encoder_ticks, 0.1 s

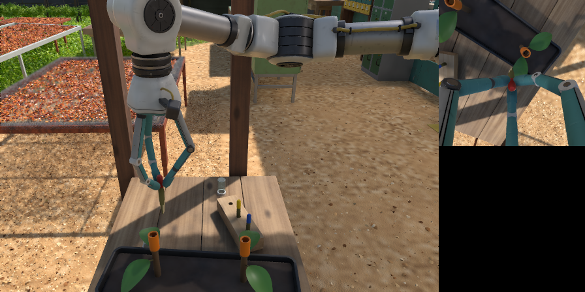R joints 83 25 -64 62 -109 104 -143, 668 -123 1047, 3 0 -100, 100 -8 3, 5, tips 0 -9 198, 7 5 198, -8 4 198. Torso joints 404. Base. Camera 595 392 1390, -6 -88 -47, -100 7 0
2989,2330,1315,2749,812,3232,422,5,0,-9,198,7,5,198,-8,4,198,404,0,0,2048

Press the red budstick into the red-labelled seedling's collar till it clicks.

3006,2273,1303,2679,800,3209,344,20,0,10,190,-17,-10,185,16,-11,185,404,0,0,2048
